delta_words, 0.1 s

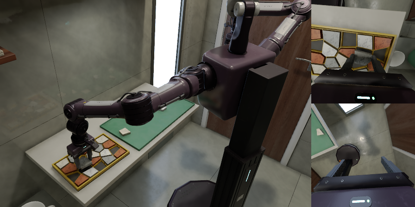R 488 594 1458, 0 100 0, 83 0 56, 110. L -287 858 783, 0 100 1, -63 0 -77, 52. Base. Camera 908, 2 56 83, 100 -3 0

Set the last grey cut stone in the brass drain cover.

R right 0 tipaway 0 L left 3 down 1 near 4 ccw 1 close 9 B500500500
